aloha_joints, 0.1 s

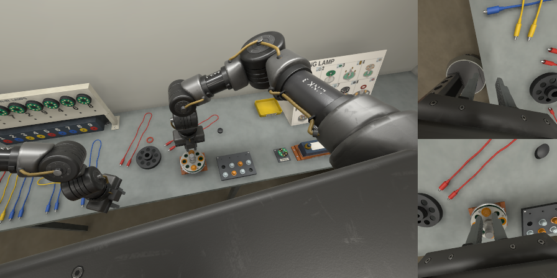R joints 80 2 -114 88 -66 -9 -1, 459 -33 887, 0 0 -100, -5 -100 0, 21. L joints 79 38 -126 125 -57 -31 54, 329 270 872, 0 0 -100, 89 -45 0, 38. Torso joints 865. Base. Head -15 60. Camera 115 -17 1544, 48 -13 -87, -26 -97 0
[1.374, 0.670, -2.200, 2.182, -0.998, -0.536, 0.935, 0.35, 1.393, 0.032, -1.982, 1.529, -1.148, -0.162, -0.024, 0.19, 0.865, 0.000, 0.000, 0.000, -0.263, 1.046]

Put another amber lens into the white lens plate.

[1.375, 0.669, -2.200, 2.184, -0.999, -0.536, 0.938, 0.35, 1.440, 0.082, -1.994, 1.670, -1.151, -0.172, -0.075, 0.24, 0.865, 0.000, 0.000, 0.000, -0.262, 1.046]
